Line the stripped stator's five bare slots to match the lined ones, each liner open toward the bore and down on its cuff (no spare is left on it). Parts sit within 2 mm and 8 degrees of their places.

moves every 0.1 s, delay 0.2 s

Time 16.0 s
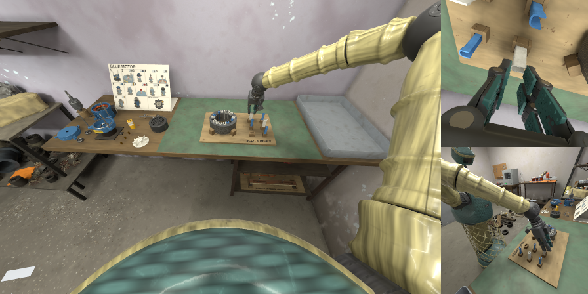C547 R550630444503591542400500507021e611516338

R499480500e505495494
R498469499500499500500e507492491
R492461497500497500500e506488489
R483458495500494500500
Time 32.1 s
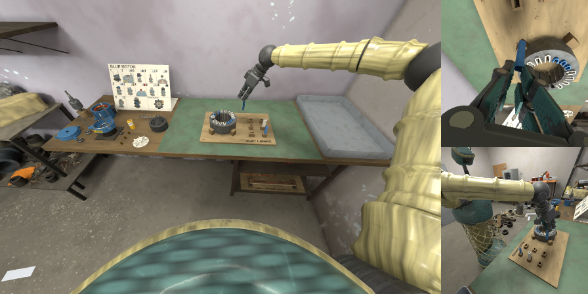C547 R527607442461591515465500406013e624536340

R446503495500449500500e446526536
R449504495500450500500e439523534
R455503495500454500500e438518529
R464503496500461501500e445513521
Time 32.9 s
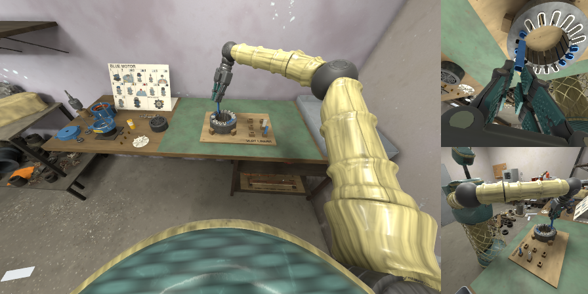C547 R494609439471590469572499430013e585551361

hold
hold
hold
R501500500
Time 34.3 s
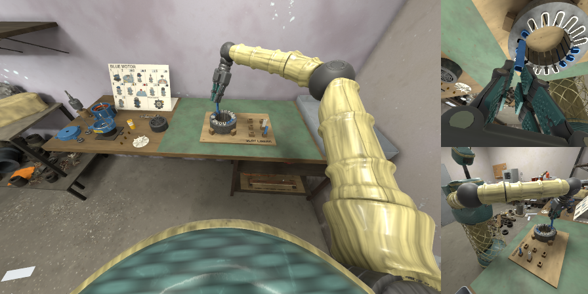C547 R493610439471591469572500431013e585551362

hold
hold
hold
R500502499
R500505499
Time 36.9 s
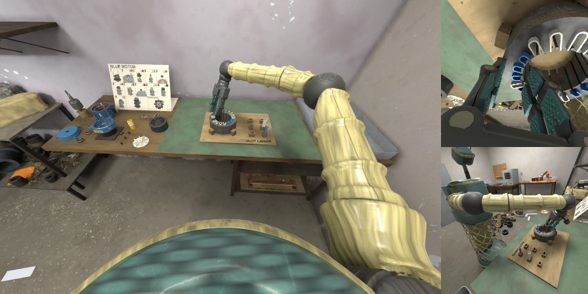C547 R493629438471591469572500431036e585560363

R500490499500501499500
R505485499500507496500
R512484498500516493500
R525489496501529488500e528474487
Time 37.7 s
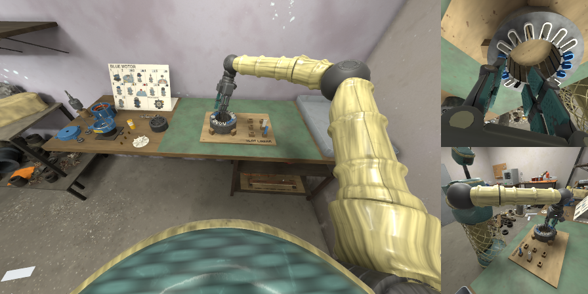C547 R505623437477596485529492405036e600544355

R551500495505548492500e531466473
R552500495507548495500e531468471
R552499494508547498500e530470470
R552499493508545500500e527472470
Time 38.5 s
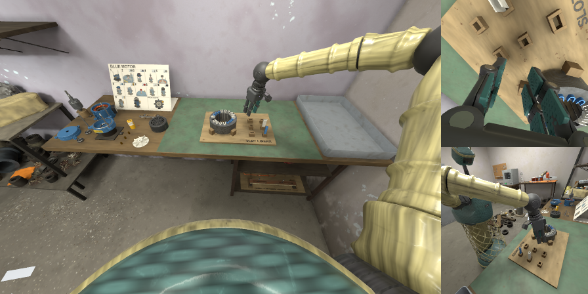C547 R550624431495597525412507453036e625519331

R534502492509530506500e501474480
R520501495505519504500e492477489
R507500498502509501500e493488496
R502500499501504500500
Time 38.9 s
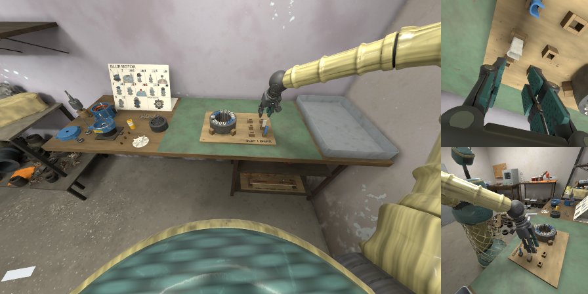C547 R567625428501592540400501501036e627509322

R501500500500501500500
hold
hold
R498501499
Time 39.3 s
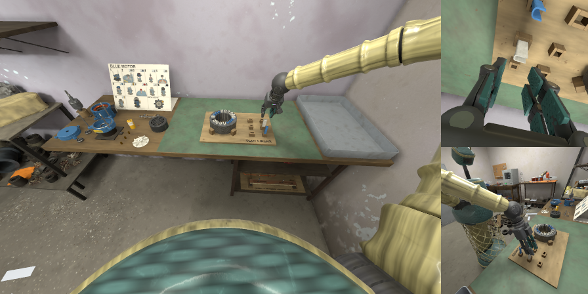C547 R569624427503591541400500507036e627508321

R499503499
R500508500
R499512500
R499512500
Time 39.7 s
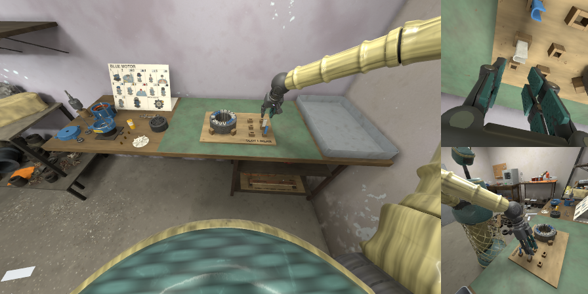C547 R568625427503591541400500507036e627509322

R499508500500500500482
R499503500
hold
hold
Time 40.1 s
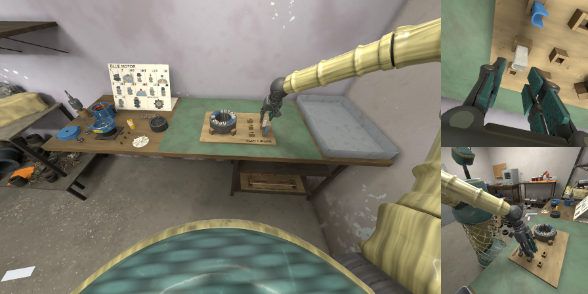C547 R568630427503591540400500507033e626510324

hold
R500498499
R500495499500500500496
R499486500
R498474500500499500500e506493490
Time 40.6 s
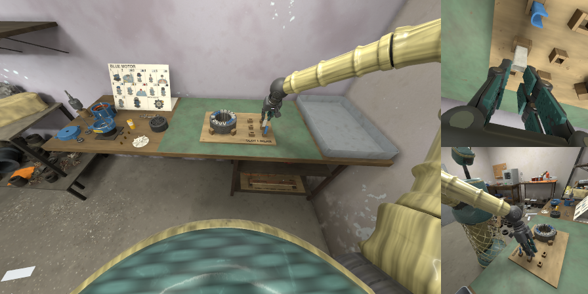C547 R568630427503591540400500507021e626509323

R493463500500492500500e512495486
R485459499500481500500e517501486
R476464500500471500500e524516491
R469476500500464500500e525528499
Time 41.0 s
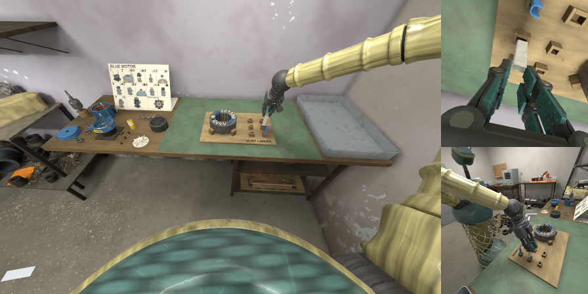C547 R566618427499591541400500498021e631508318

R466486500500460500500e519532506
R463492500500458500500e511533513
R462497498500457501500e505534518
R461500497500457501500e499532521
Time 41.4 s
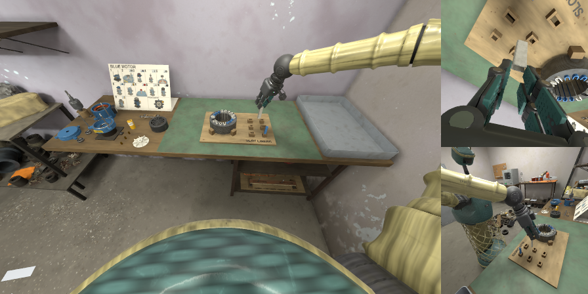C547 R553608427479592534415501447021e638520320

R462501497500456501500e492531525
R462501497500456501500e485528528
R461501496500454501500e477526531
R459501495500451500500e468524535
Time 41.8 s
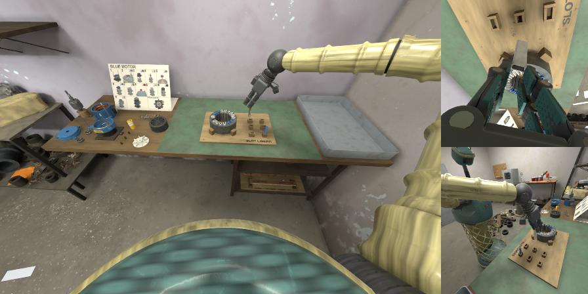C547 R536608426463592514464500407021e635532330

R459501495500448500500e459521537
R458500495500446500500e450520539
R458501495500445500500
R460501496500445500500
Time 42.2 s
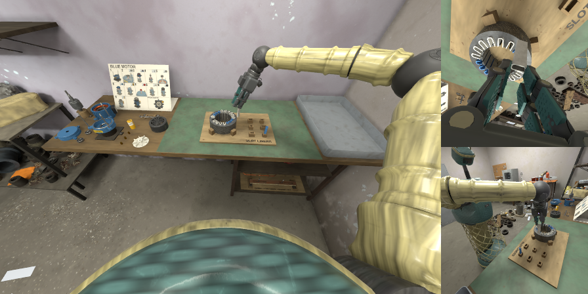C547 R519608424462591485537500407021e618541346

R461502497500445500500e433510530
R461503499500445500500e431512526
R465504500501448500500e435508520
R470504501501452500500e443504513
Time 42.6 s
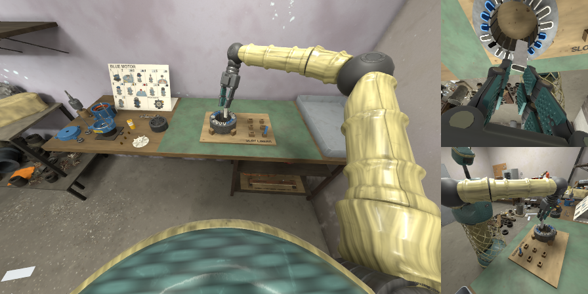C547 R502608423485591461593500464021e590547359

R479502501501465500500e459502508
R489501501501479499500
R496501500501491500500
R499500500500497500500
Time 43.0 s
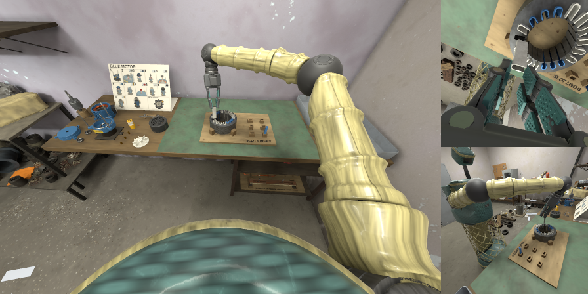C547 R491610423510591460597500524021e572548363

hold
hold
R501503500
R501505499
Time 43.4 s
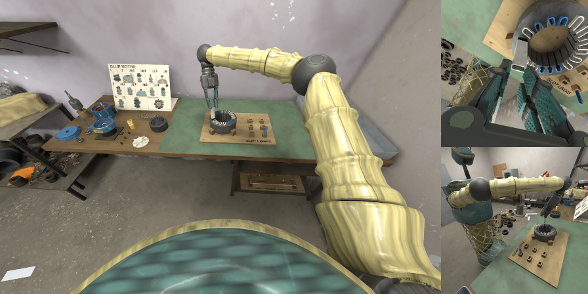C547 R490610423512591460596500529021e571548363

R501507499
R500508500
R500510500
R500512500
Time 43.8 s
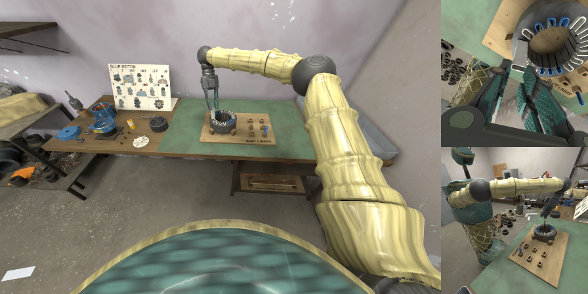C547 R491612423512591461596500529021e571549364

R500515500
R500518499e502511502
R500521499e503514502
R500522500
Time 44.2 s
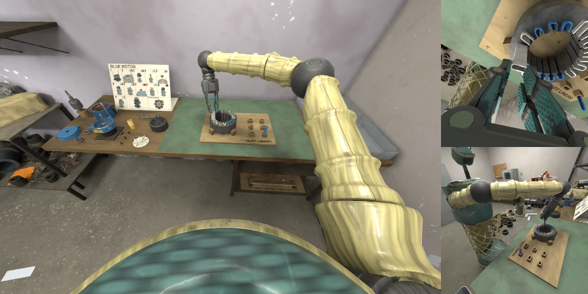C547 R491618423512591460596500529021e571552364

R499519500
R499515499
R500510499
R500506500
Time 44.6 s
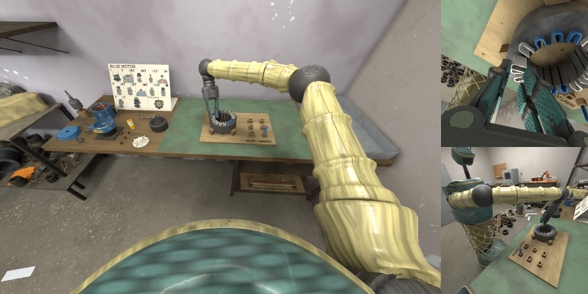C547 R491627423512591460596500529021e571556365

hold
hold
hold
hold
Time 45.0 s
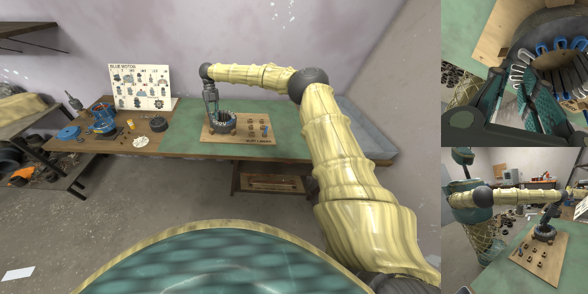C547 R491629423512591461596500529021e571557365

R500501500500500500512
hold
hold
hold
R499498499
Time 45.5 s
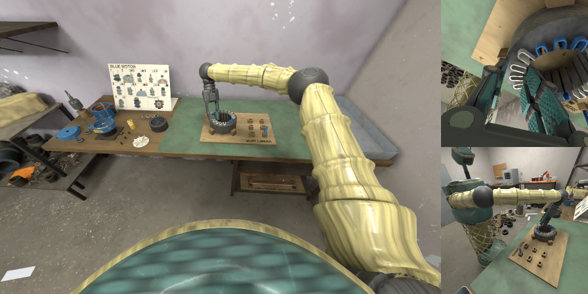C547 R491629423512591461596500529033e571557365

R499496499
R501487500501500500520
R502476499
R509465498504500502536e518481494
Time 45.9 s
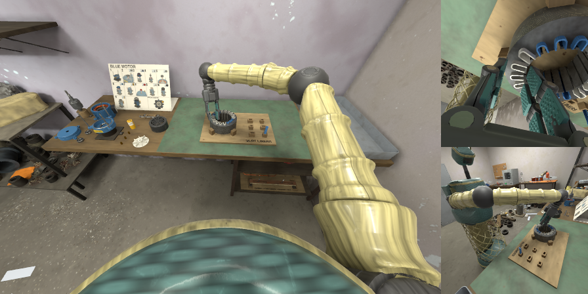C547 R491628423512591461596500529034e572555365

R519459496509500503500e538474487
R533458494515501505528e557467480
R543463492521501507500e573469472
R548474491523500508527e580478466
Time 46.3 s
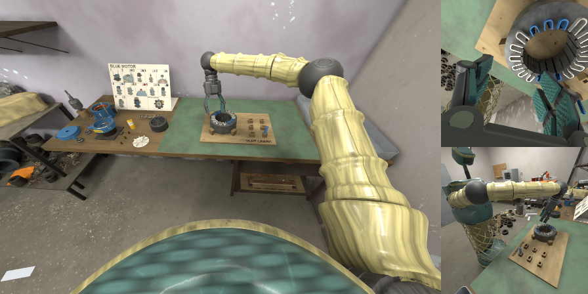C547 R496613422509595470596500529077e586544359

R549488491524500508500e579489463
R549498493524500508500e577499460
R550503493524501508500e573507457
R547505493522501507500e566512457
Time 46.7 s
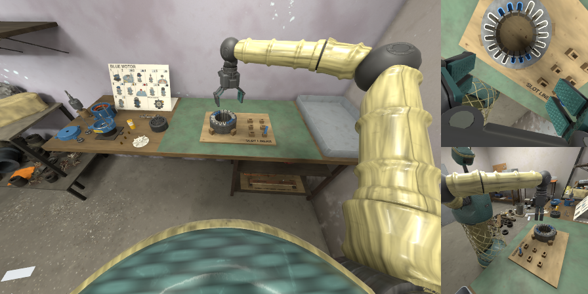C547 R517604418498600504596501529112e620538344

R541504494520500506500e556515460
R530504496515500505500
R516503498508500503500
R506501500503500501500
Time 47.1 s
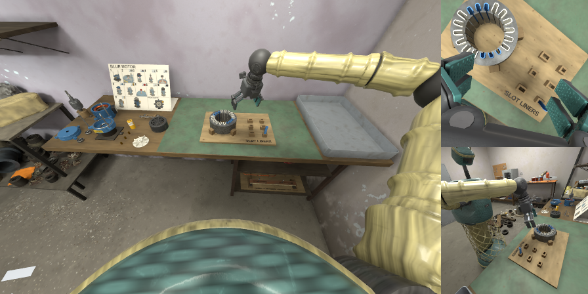C547 R536606416488593535596501529112e644544327

R501500500501500500500
hold
hold
hold
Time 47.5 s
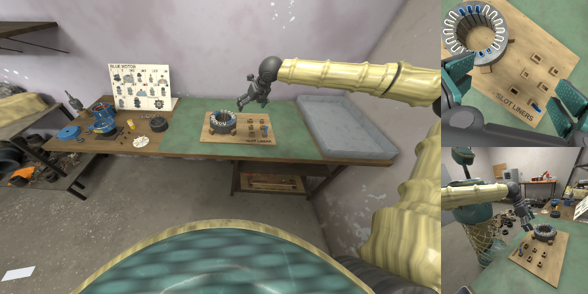C547 R539607415486591540596502529112e647545325

hold
hold
R499500500
hold
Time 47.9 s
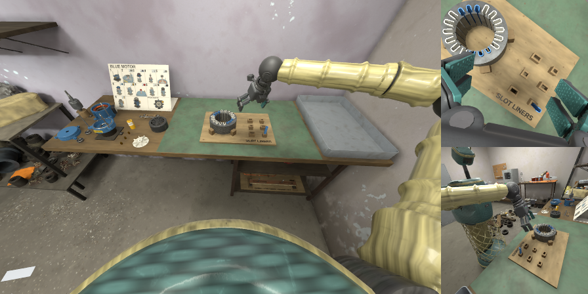C547 R539607415486591540596502529112e647545325

R499500500
hold
R500499499
hold
hold
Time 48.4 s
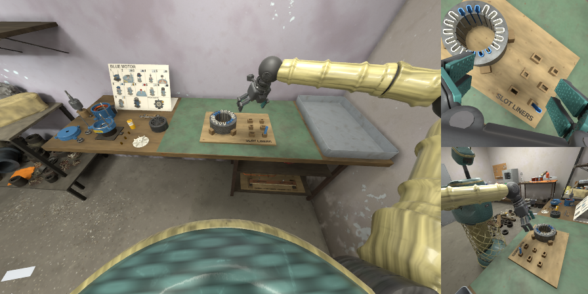C547 R539607415486591540596502529112e646545325

hold
hold
hold
hold
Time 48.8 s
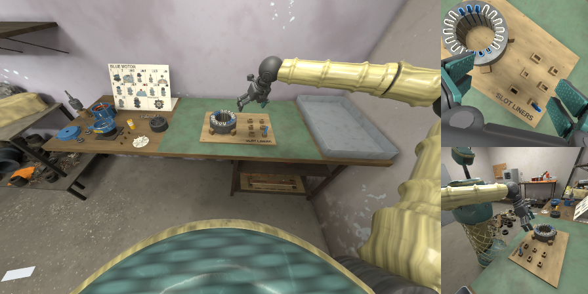C547 R539607415486591540596502529112e647545325

done
